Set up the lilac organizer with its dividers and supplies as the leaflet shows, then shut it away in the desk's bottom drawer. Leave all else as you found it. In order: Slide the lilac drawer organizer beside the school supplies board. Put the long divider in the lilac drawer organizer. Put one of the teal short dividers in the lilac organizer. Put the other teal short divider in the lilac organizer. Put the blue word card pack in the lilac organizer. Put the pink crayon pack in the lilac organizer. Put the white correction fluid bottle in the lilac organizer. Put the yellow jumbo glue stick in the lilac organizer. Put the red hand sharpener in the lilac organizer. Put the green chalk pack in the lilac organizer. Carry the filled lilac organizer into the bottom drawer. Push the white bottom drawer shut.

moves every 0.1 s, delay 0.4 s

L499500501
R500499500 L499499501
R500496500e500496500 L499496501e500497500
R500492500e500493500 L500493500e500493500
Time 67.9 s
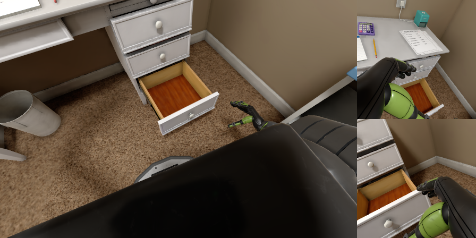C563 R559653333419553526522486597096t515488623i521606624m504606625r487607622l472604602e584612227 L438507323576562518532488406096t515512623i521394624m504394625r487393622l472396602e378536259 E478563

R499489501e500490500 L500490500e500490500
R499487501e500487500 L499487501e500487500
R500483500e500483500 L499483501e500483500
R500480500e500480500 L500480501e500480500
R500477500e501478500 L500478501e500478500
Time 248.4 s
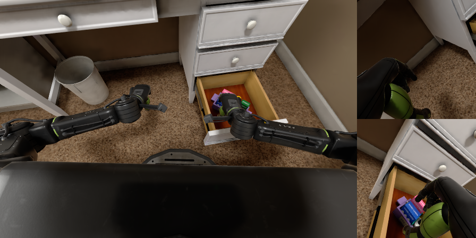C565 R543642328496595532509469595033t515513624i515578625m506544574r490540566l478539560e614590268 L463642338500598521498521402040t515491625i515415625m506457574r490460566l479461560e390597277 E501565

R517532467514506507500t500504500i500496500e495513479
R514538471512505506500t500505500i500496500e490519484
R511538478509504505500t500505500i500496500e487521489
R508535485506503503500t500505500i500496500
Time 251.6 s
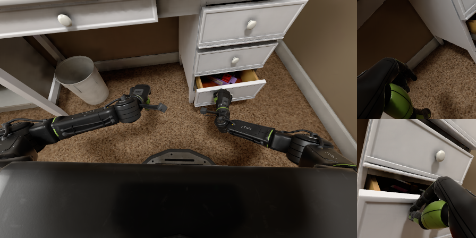C565 R545667369487571569537439570000t514540625i518550625m506544570r490541562l478540557e592609274 L463641338500598521498521402040t515491625i515415625m506457574r490460566l479461560e390597277 E501565

R496499520t501505498i501498499
R497499515t501505498
R499499508
Ri500499500
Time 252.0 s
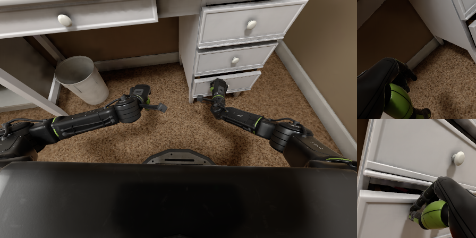C565 R542667384486571569537439570000t514540625i517551625m506544569r490541561l478540555e582608283 L463642337500598521498521402040t515491625i515415625m506457574r490460566l479461560e390597277 E501565

Rt501505498
Ri500501500
hold
R499500502
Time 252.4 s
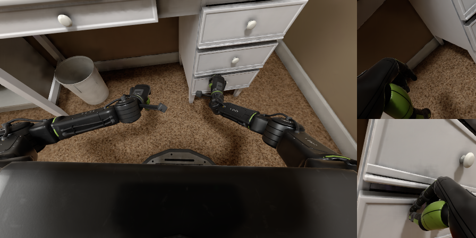C565 R541667389486571569537439570000t514539625i518549624m506544569r490541561l478540555e577608287 L463642338500598521498521402040t515491625i515415625m506457574r490460566l479461560e390597277 E501565

R499500504t500505498
R498500506
R500500500t500505498i500503501
R499500498
Rt501505498
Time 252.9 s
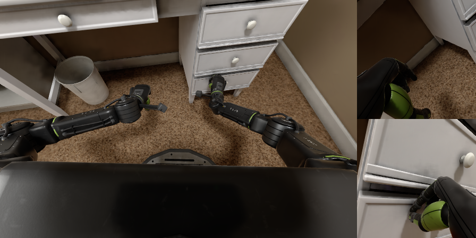C565 R541667389486571569537439570000t514539624i518549624m506544569r490541561l478540555e577608287 L463642337500598521498521402040t515491625i515415625m506457574r490460566l479461560e390597277 E501565

hold
hold
hold
Ri500503501
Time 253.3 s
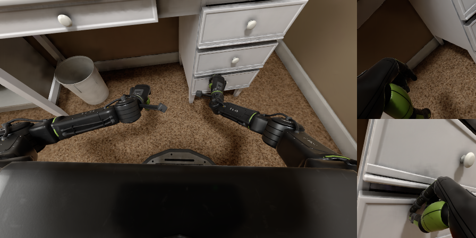C565 R541667389486571569537439570000t514539624i518549624m506544569r490541561l478540555e577608287 L463642337500598521498521402040t515491625i515415625m506457574r490460566l479461560e390597277 E501565

R499500497
R500499494t500504499
R501499495
R501500497t501506498i501496499
Rt500493500i499505501m500500506r500499505l501499504
Rt501501498i500498498m500500504r500499503l501499503
Rt500496500i499503500m500500499r500500499l500500499
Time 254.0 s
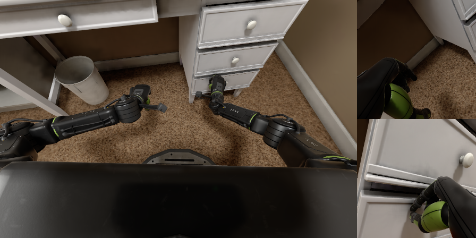C565 R541667388486571569537439570000t514540623i518552625m506544569r490541561l478540555e577608286 L463642337500598521498521402040t515491625i515415625m506457574r490460566l479461560e390597277 E501565

Rt501506498i501494497m500500497l500500497
Rt502513495i502487494m500500497
R501499499t503516494i502484493m500500497r500500497l501501498
Rt502511496i501489495m500500497l501501498
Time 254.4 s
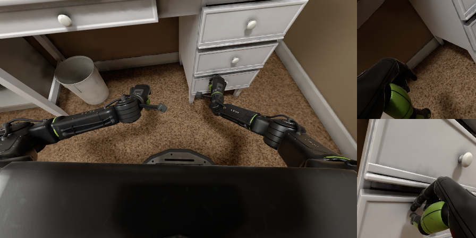C565 R541668387486571569537439570000t514539622i518553624m506544573r490540564l479539558e578608286 L463642337500598521498521402040t515491625i515415625m506457574r490460566l479461560e390597277 E501565

Rt501501500i496500500m500500497r500501497l501501498
Rt501492503i493509503m500500497r500501497l500501498
Rm500501498r500501499
Rm500501500l500500501
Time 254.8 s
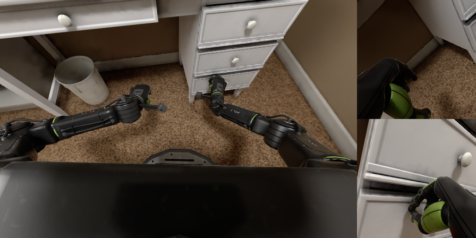C565 R541668387486571569537439570000t514544620i525547622m506544568r490541560l479540554e578608286 L463642337500598521498521402040t515491625i515415625m506457574r490460566l479461560e390597277 E501565

R501499496t501495501i500503501m500500502r500500501
R502499488t500486502i498515502m500498503r500500503l501498502
R504497477t500474502i498527502m500500506r500499504l501498503
R506493467t501474501i498528500m500500506l501498504
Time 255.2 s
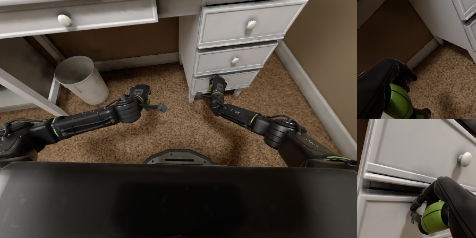C565 R541668387486571569537439570000t513540622i518553624m506544565r490542557l479541552e578608286 L463642337500598521498521402040t515491625i515415625m506457574r490460566l479461560e390597277 E501565

R508485461m500500506e534495478
R507476460i499507499r500500502l500500502e537490479
R506472462m500500502r500500502
R506471465r500500502l500500501
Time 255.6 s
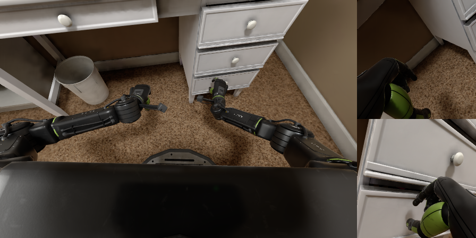C565 R542667380486571569537439570023t514521625i516574627m506543570r490541561l479539555e583609282 L463642337500598521498521402040t515491625i515415625m506457574r490460566l479461560e390597277 E501565

R505475471i500499500r500500502l500500501
R504482480t500501500l500500501
R502490489r500500502
R500496496
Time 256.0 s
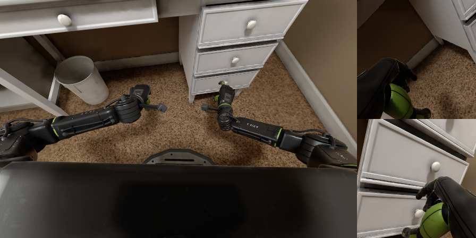C565 R545656363486571569538439570041t515508624i515586626m506543574r490541564l479539558e597605273 L463642337500598521498521402040t515491625i515415625m506457574r490460566l479461560e390597277 E501565

R500499499500500499500
hold
hold
hold
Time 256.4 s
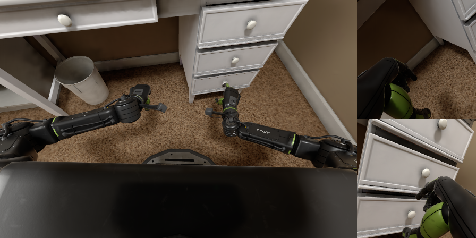C565 R547650355486571569538439570040t515509624i515585626m506543575r490541566l479539559e605602268 L463641338500598521498521402040t515491625i515415625m506457574r490460566l479461560e390597277 E501565

hold
hold
hold
hold
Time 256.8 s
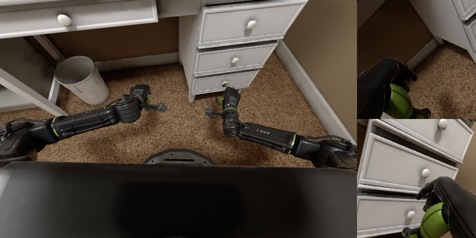C565 R547650355487571569537439570040t515509624i515585626m506543575r490541566l479539559e605602267 L463641338500598521498521402040t515491625i515415625m506457574r490460566l479461560e390597277 E501565

hold
hold
hold
hold
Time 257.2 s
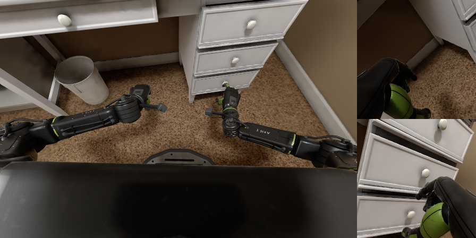C565 R547650355487571569537439570040t515509624i515585626m506543575r490541566l479539559e605602267 L463641338500598521498521402040t515491625i515415625m506457574r490460566l479461560e390597277 E501565

done
